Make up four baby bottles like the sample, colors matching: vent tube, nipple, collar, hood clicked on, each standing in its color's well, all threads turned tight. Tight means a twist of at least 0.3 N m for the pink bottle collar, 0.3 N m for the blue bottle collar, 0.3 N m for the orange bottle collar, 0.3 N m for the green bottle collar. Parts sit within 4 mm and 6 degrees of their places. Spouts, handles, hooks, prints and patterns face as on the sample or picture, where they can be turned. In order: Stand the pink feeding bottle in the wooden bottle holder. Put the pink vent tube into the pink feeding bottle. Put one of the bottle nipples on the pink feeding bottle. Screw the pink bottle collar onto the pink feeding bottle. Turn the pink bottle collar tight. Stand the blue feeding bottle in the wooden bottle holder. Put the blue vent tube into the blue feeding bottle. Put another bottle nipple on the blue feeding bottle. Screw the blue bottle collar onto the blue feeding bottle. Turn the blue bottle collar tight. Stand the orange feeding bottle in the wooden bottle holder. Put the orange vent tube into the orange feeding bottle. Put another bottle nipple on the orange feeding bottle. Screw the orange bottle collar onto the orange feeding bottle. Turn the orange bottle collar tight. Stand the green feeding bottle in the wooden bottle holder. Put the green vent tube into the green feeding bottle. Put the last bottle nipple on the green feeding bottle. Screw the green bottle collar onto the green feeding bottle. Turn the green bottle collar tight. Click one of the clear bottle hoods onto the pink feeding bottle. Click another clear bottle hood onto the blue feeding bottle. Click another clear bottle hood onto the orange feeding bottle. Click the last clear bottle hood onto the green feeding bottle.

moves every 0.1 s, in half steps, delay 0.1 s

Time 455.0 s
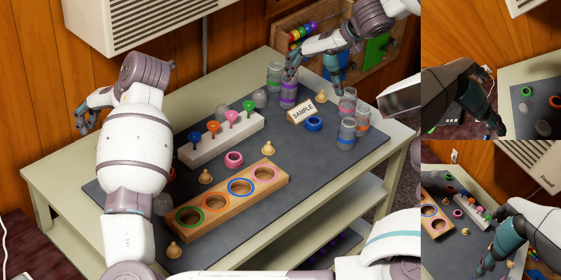C541 R571753603500600500413500549119t521486652i530630654m506630655e681628571 L445746540500600500588500452119t522514652i530370654m506370654e469738421

hold
B500502498
B501506495
B502511489
B503517483
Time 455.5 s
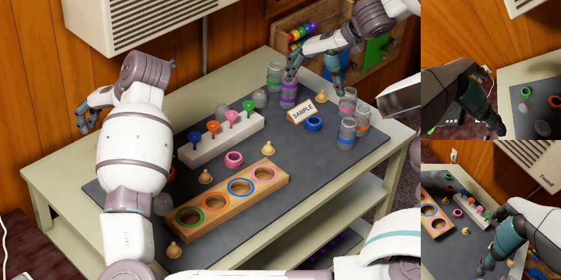C541 R573754603500600500414500550119t521486652i530630654m506630655e681628569 L446746541500600500587500451119t522514652i530370654m506370654e468738422

B505523478
B506527473
B506531469
B507534466
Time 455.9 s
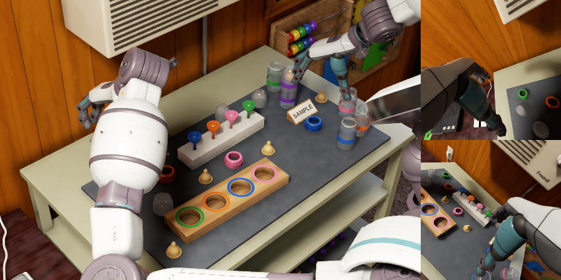C541 R578753598500600500418500557119t521486652i530630654m506630655e684628556 L446746546500600500583500444119t522514652i530370654m506370654e460738426

B507536465
B508537463
B508538463
B508537463
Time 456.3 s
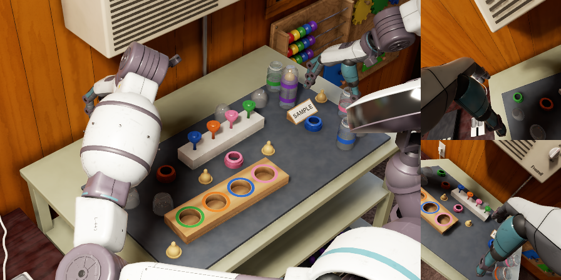C541 R584753590500600500424500565119t521486652i530630654m506630655e685628538 L448746553500600500577500436119t522514652i530370654m506370654e448738432

B507535465
B507533468
B506530471
B505525475
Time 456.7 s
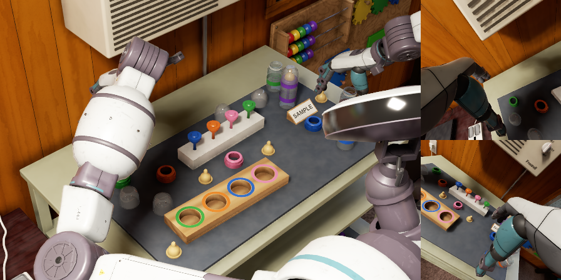C541 R589753583500600500431500572119t521486652i530630654m506630655e685628522 L450746559500600500570500429119t522514652i530370654m506370654e439738438

B504520480
B503515485
B501509491
hold
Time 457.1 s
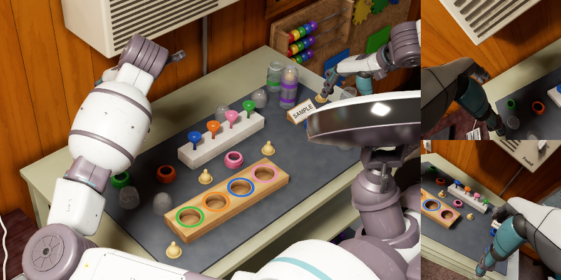C541 R591753580500600500434500575119t521486652i530630654m506630655e684628514 L451746562500600500567500426119t522514652i530370654m506370654e435738442

hold
hold
hold
hold
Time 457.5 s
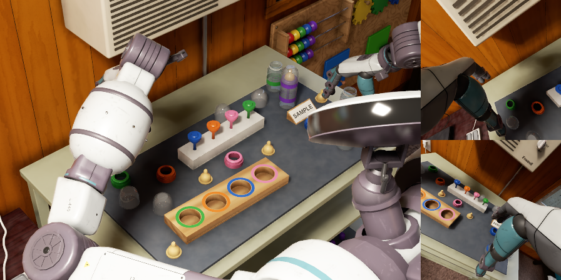C541 R592753580500600500434500575119t521486652i530630654m506630655e684628514 L451746562500600500567500426119t522514652i530370654m506370654e435738442

hold
hold
hold
hold
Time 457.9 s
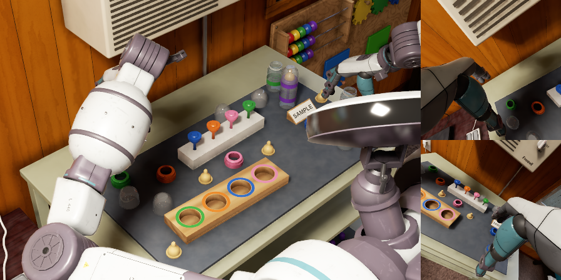C541 R591753580500600500434500575119t521486652i530630654m506630655e684628514 L451746562500600500567500426119t522514652i530370654m506370654e435738442

hold
R503500504
R506498507500502500500
R509496512502504502500e518514498
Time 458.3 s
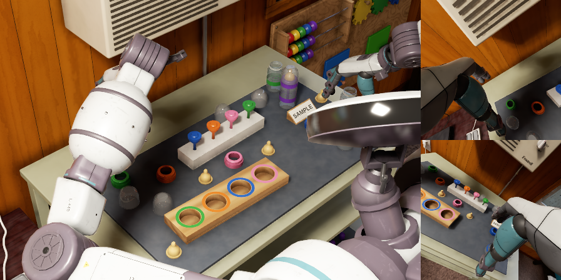C541 R592753581500600500435500576119t521486652i530630654m506630655e684628514 L451746562500600500567500426119t522514652i530370654m506370654e435738442

R512494518502506502500e530522498
R519494523502508502500e532526495
R522494526502508502500e532526495
R522494528505510503500e536532495
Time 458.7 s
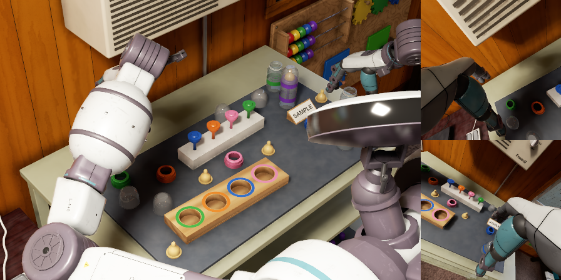C541 R596752586499600502439498579119t521486652i530630654m506630655e690633513 L451746562500600500567500426119t522514652i530370654m506370654e435738442

R525494532505510503500e540536496
R530494535504512501500e542542495
R530494539505512503500e544548497
R533498540503514504500e545554499
